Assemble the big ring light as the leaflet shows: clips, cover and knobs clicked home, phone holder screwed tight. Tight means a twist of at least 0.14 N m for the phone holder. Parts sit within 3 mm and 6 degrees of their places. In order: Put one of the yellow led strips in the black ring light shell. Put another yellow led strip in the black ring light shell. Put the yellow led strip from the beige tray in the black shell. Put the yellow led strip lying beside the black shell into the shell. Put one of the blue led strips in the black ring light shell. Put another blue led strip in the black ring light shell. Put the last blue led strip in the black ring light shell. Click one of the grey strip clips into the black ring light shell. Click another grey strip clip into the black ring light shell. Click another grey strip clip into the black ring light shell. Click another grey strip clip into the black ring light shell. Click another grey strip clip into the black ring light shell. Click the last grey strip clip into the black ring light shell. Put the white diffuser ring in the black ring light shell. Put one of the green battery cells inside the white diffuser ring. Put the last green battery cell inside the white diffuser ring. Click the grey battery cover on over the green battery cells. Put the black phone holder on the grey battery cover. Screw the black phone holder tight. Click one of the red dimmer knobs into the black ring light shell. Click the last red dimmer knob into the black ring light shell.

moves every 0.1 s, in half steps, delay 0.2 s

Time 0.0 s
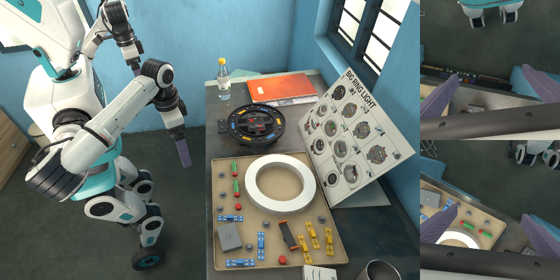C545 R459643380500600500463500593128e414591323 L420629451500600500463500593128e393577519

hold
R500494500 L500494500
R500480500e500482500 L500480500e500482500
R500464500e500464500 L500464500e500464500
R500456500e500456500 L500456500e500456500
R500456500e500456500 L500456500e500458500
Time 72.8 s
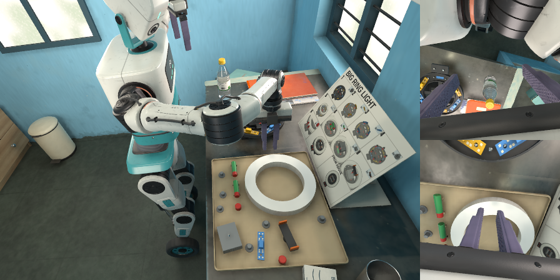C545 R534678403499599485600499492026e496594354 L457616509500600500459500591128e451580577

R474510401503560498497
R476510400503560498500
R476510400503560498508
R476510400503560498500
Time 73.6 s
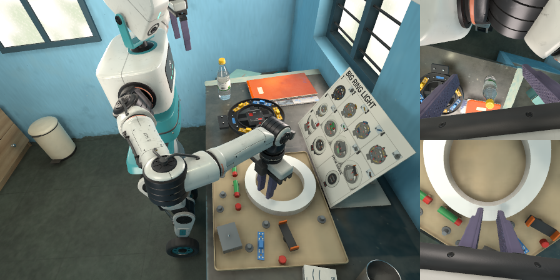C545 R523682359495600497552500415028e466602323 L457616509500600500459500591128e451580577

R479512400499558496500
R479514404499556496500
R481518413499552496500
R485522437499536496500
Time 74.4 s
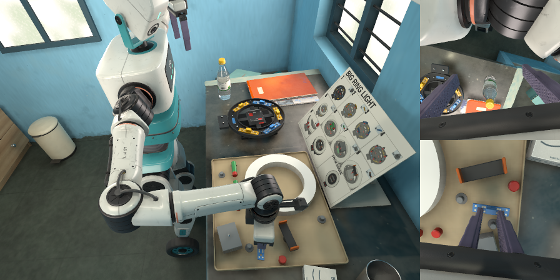C545 R516689325500600501486501401028e442611315 L457616509500600500459500591128e451580577

hold
R501502502
R501512502
R500522500
R499524498
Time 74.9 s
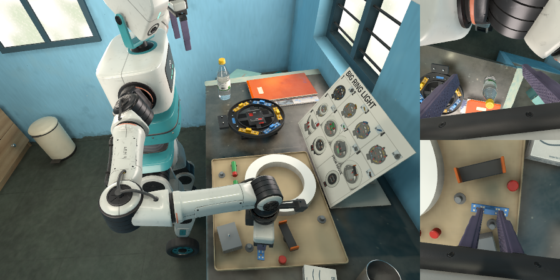C545 R515690324500600500486500401028e442611315 L457616509500600500459500591128e451580577

R500522500499500498500
R500512500
hold
hold
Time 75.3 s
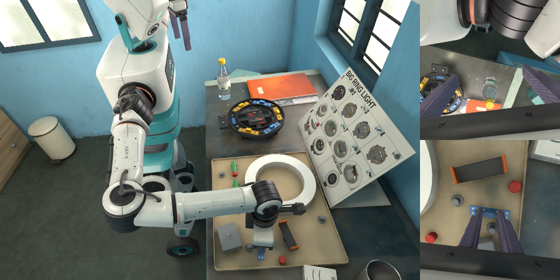C545 R515694324500600500486500401028e443611315 L457616509500600500459500591128e451580577

R500500500500500500472
hold
hold
hold
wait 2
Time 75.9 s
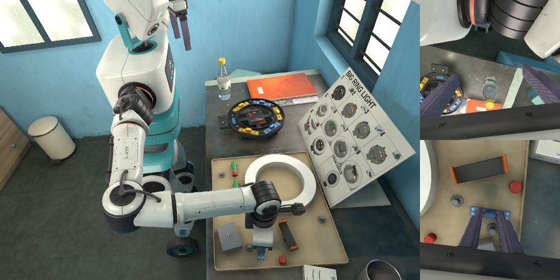C545 R515695324500600500486500401021e443611315 L457616509500600500459500591128e451580577

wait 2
R500480503
R499458508
R496446537500498500500
R495448569501496502500
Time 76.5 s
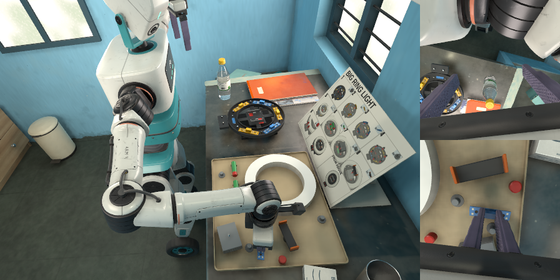C545 R515693325500600500486500401021e442611315 L457616509500600500459500591128e451580577

R494462599500494503500
R492480618501494502500
R490490625501494502500e542476512
R490490625503494500500
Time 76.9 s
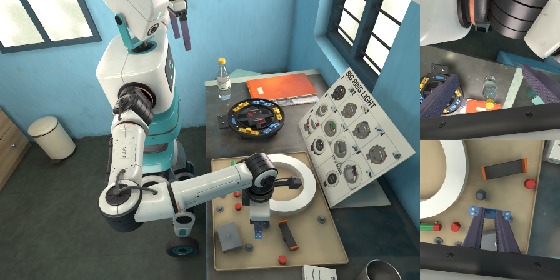C545 R514683339500600499489499401021e443610315 L457616509500600500459500591128e451580577

R491490623502494499500
R490494625501494502500
R491492626503492500500e581464539
R491492626503492500500
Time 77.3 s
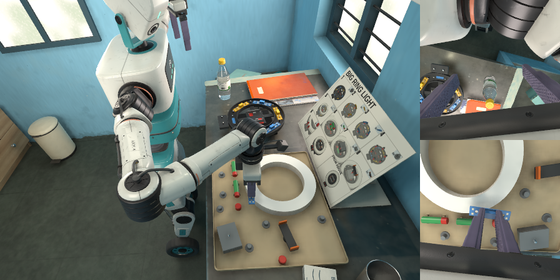C545 R512680366500600499493499400021e455605318 L457616509500600500459500591128e451580577

R491490626503494500500
R491490626503494500500
R491490626503494500500
R492492625502494499500e583472593
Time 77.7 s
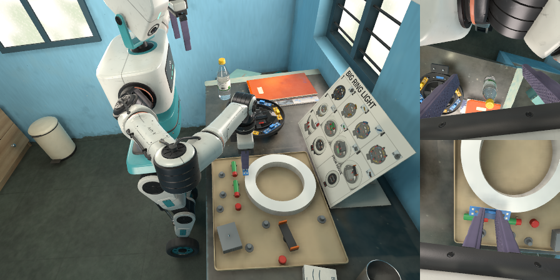C545 R510679393500600499499499400021e474597329 L457616509500600500459500591128e451580577

R492492625502492499500e575474604
R492490625503492500500e565482606
R491490626503494500500e555488610
R491492623502494499500e545492613
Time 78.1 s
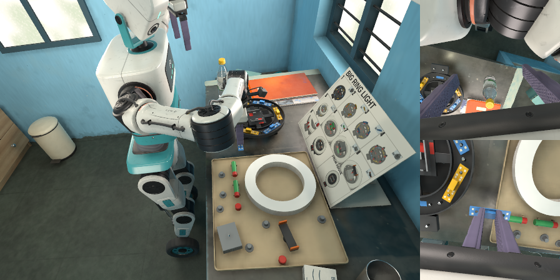C545 R508677420500600499504499400021e493591350 L457616509500600500459500591128e451580577

R492496613502494499500e533498606
R495502597503494500500e522502590
R497510568e514508561
R499516540
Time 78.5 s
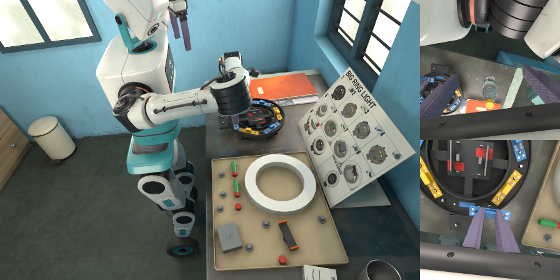C545 R505675447500600499509499400021e503589375 L457616509500600500459500591128e451580577

R501512519
hold
hold
hold
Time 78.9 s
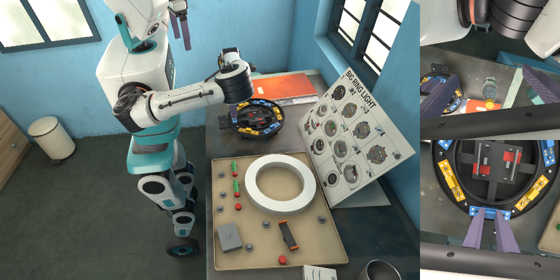C545 R504678457500600500510500401021e505591385 L457616509500600500459500591128e451580577

R500510500
R500518500
R500520500
R502518499
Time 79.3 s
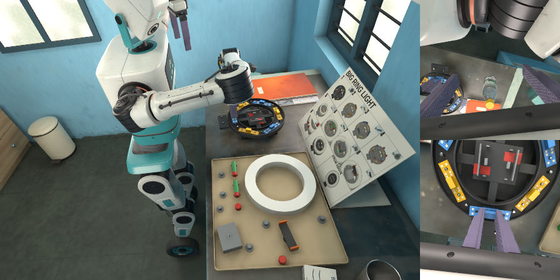C545 R504679457500600500510500401021e505592385 L457616509500600500459500591128e451580577

R499516498
R500514500
R500510500
hold
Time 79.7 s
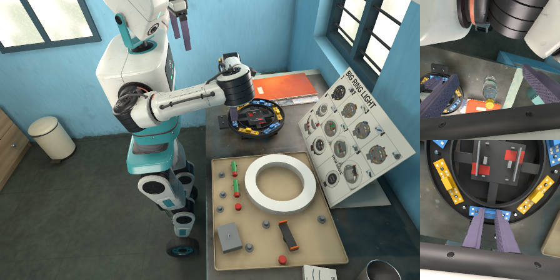C545 R504683457500600500510500401021e505594385 L457616509500600500459500591128e451580577

hold
R500500500500500500514
R500498500500500500505
hold
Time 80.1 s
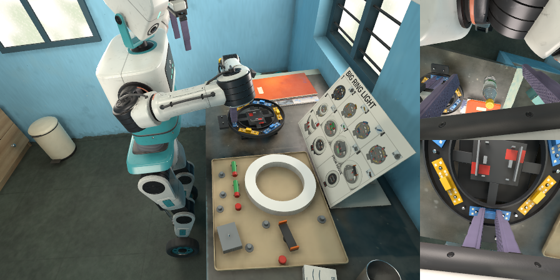C545 R504684457500600500510500401021e506594386 L457616509500600500459500591128e451580577

hold
hold
hold
hold
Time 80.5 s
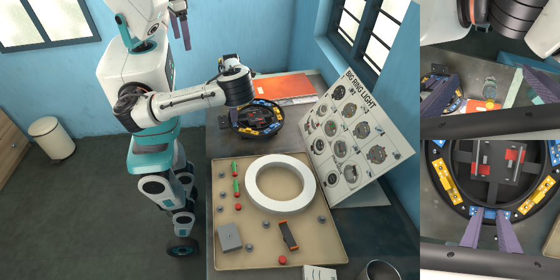C545 R504683457500600500510500401026e506594386 L457616509500600500459500591128e451580577

hold
R500486500
R499472498
R498468490
R494474475500498500503
R487488446500494503500
